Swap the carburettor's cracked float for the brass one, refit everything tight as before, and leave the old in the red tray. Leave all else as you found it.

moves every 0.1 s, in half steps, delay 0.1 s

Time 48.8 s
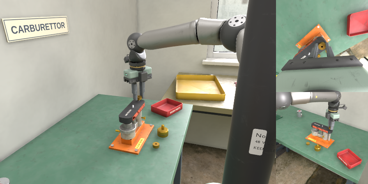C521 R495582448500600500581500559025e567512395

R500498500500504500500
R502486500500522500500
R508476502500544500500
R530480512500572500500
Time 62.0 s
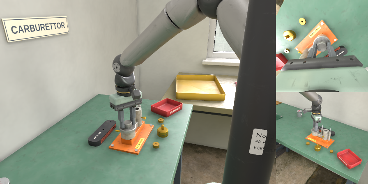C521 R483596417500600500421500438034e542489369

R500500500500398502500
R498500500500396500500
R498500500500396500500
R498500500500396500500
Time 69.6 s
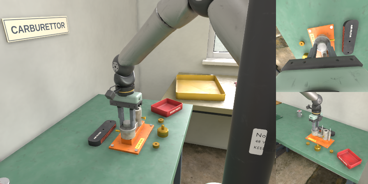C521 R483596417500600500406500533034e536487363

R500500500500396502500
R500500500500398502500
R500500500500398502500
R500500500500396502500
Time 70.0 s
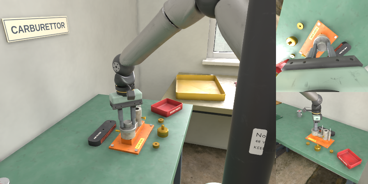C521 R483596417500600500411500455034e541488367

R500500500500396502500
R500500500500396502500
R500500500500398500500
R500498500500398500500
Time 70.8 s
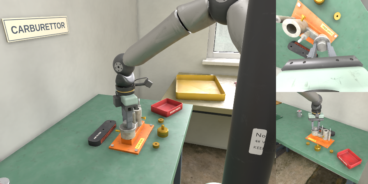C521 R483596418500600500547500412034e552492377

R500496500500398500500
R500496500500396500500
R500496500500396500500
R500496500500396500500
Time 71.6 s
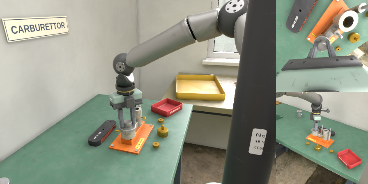C521 R483595418500600500591500541034e561502387

R500496500500442500500
R500496500500482500500
hold
hold
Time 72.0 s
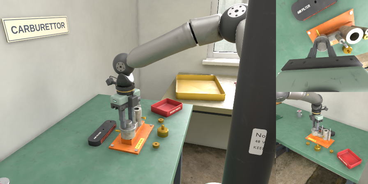C521 R483595418500600500564500577034e564505390

R500498500
R500500500500500500510
R500500500500500500509
R500502498500506500500
R500502498500546500500
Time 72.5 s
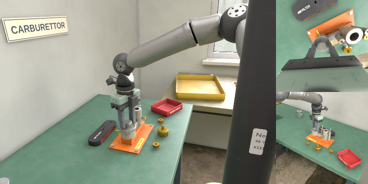C521 R483595418500600500564500577043e564505390

R500500500500586500500
R500500500500604500500
R500500500500606500500
R500500500500606500500e480480481
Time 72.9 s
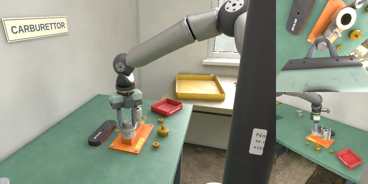C521 R483596418500600500597500523043e561501387

R500500500500608500500
R502500500498606500500
R500500498498606500500
R500500500500608500500
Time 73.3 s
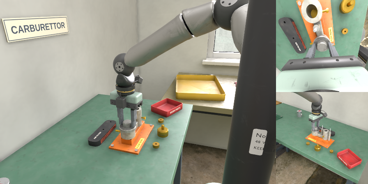C521 R483596418499600500583500444043e556496382

R500500500500608498500
R500500500500606498500
R500500500500606500500
R500500500500606500500
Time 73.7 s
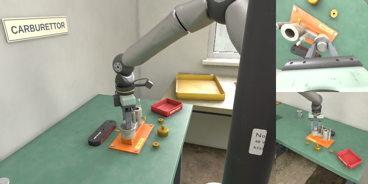C521 R483596418500600500515500401043e550492376

R500498500500606500500
R500500500500606500500
R500500500500598500500
R498500500500560500500
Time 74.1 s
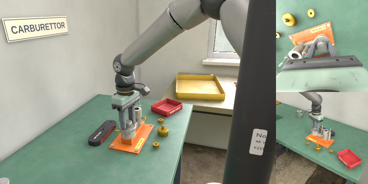C521 R483596418500600500438500421043e545489371

R500500500500520500500
hold
R502500500500500500460
R500500500500500500460
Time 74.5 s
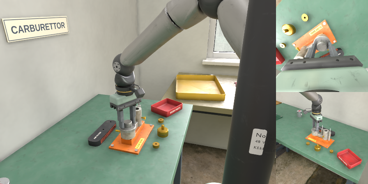C521 R483596418500600500425500434043e543489369

R500500500500500500466
hold
R500500500500492500500
R500500500500454500500
R500500500500414500500
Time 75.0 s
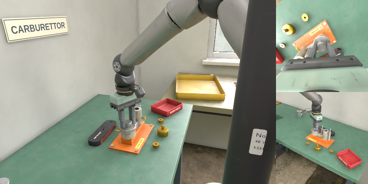C521 R483596418500600500426500433034e543489369

R500500500500396500500
R500500500500394500500
R500500500500394500500
R500500500500392500500
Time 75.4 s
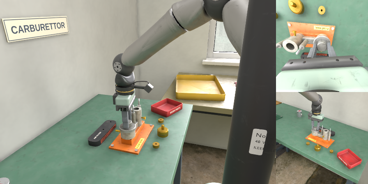C521 R483596418500600500491500400034e548491374

R500500500500392500500
R500500500500394500500e528520528
R500498500500394500500
R500498500500394500500
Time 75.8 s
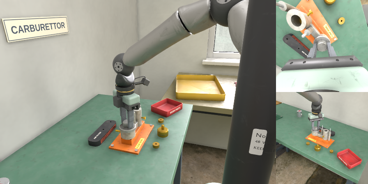C521 R483595418500600500567500426034e554494380

R500498500500394500500
R500496500500392500500
R500496500500392500500
R500498500500394500500
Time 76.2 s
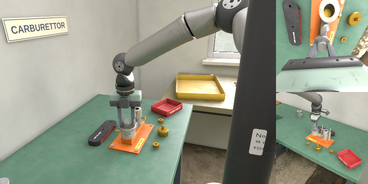C521 R483595418500600500600500500034e559499385

R500500500500394500500
R500500500500400502500
R500500500500440500500
R500500500500480500500
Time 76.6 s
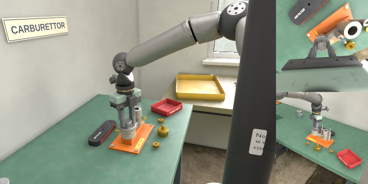C521 R483595418500600500570500572034e563504389

hold
hold
R500480500500524500500e501490494
R499462498500550500500
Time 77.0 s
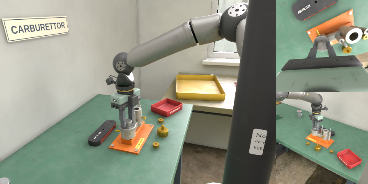C521 R483595418500600500563500578034e564505390

R495456486500574500500
R488460472500594500500
R481480446500604498500
R472504423500606498500
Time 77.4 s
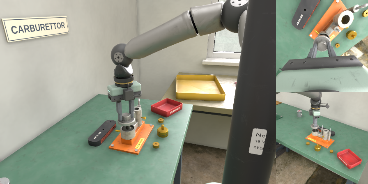C521 R482586415500600500594500533034e562497384

R468530416500604500500
R470552420500604500500
R477572435500606500500
R482582450500602500500
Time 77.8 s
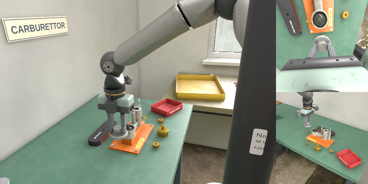C521 R476592397500600500589500455034e551489374

R489578470500580502500
R495566486500552500500
R499544496500526500500
R499528498500508500514
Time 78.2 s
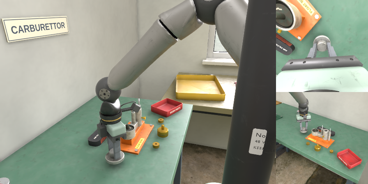C521 R473608390500600500551500414034e540492372

R502512500
hold
R500500500
hold
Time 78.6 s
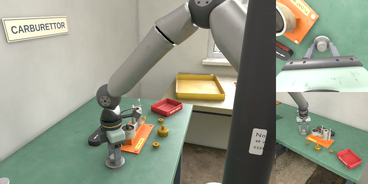C521 R473613390500600500544500410048e538494372

hold
hold
R500480500500510502500
R501456502500522502500
R506434516500532500500
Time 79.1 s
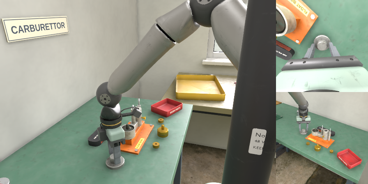C521 R473610390500600500539500408048e539493372

R512424534500540498474
R522428559500544500500
R528442577500546500500
R531460588498546500500
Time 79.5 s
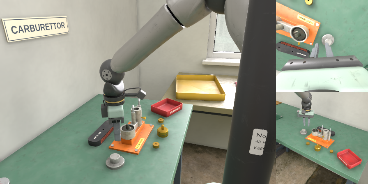C521 R477594400500600500509500400022e544486367

R532476586498542500500
R526494568500534500500
R516508543502524500500
R507508520502512500500
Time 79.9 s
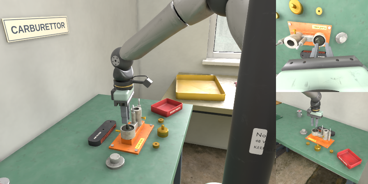C521 R483590416500600500480500402022e548487370

R502504507500504500500
hold
hold
R500518498
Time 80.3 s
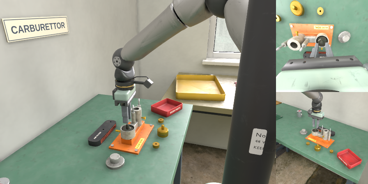C521 R483591418500600500476500403022e547488371

R500534498
R500534500
R500522500
R500510500
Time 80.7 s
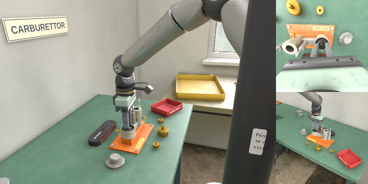C521 R483597418500600500476500403022e546490373

hold
hold
R500500500500500500495
hold
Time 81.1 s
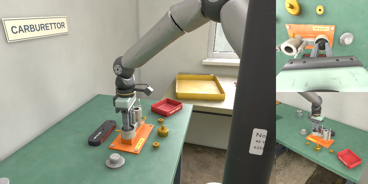C521 R483598418500600500476500403021e546491373

R500500500500500500495
hold
R500500500500500500496
hold
